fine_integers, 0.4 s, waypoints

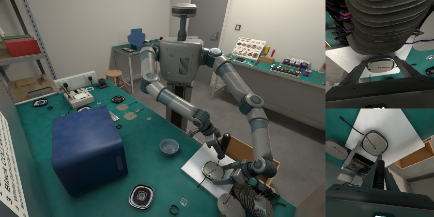R 612 345 147, -4 57 -82, -100 -7 0, 33. L 669 358 33, -27 -51 -82, 88 -47 1, 109. Base. Camera 1245 160 825, -80 -19 -57, -24 97 2
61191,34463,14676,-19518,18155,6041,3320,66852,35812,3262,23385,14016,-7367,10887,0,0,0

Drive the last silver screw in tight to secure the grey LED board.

61252,34513,14691,-19596,18094,6014,2402,66846,35740,3266,23374,14087,-7473,9976,16,33,6
